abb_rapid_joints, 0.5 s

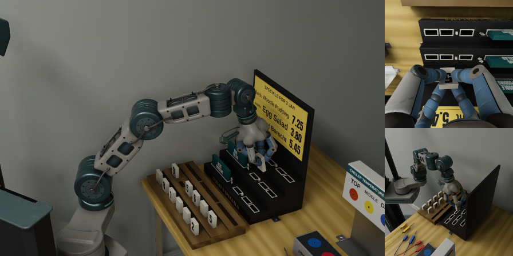R joints -21 78 32 52 -28 76 -39, 549 -348 188, 26 -20 -95, 96 18 22, 19, tips 0 -19 157, 19 0 157, 0 19 157, -19 0 157. Torso joints 538. Base. Camera -806 -851 1101, 76 42 -49, 49 -87 0
MoveAbsJ [-20.5,78.1,32.0,52.4,-27.7,76.1,-38.5], vmax, fine, tool0;
g_MoveTo 18.8;
Set_thumb [0.0,-19.1,157.1];
Set_index [19.0,0.0,157.2];
Set_middle [0.0,18.7,157.0];
Set_ring [-19.3,0.0,156.6];
Set_torso [537.6];
Set_base [0.0,0.0,0.0];

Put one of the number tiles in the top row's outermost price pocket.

MoveAbsJ [3.8,56.6,36.5,49.1,-37.5,72.2,-31.3], vmax, fine, tool0;
g_MoveTo 3.8;
Set_thumb [0.0,-12.2,154.1];
Set_index [7.0,1.0,151.2];
Set_middle [1.0,6.8,151.9];
Set_ring [-10.3,1.0,152.6];
